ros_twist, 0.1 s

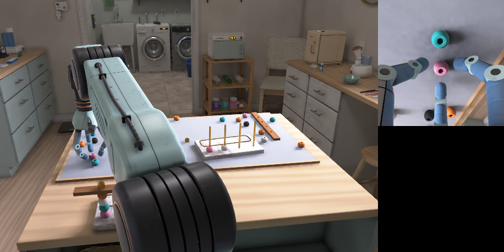R 664 -201 38, 1 1 -100, 74 67 1, 40, tips 0 -28 147, 25 14 146, -25 14 147. Base. Camera -260 193 516, 69 -61 -38, -67 -74 -1

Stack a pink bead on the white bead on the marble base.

twist: {linear: {x: -0.001, y: -0.001, z: -0.030}, angular: {x: 0.00, y: 0.00, z: 0.00}}
gripper: {position: 0.040}
thumb: {thumb_x: 0.000, thumb_y: 0.000, thumb_z: 0.000}
index: {index_x: 0.000, index_y: 0.000, index_z: 0.000}
middle: {middle_x: 0.000, middle_y: 0.000, middle_z: 0.000}
cmd_vel: {linear: {x: 0.000, y: 0.000}, angular: {z: 0.00}}
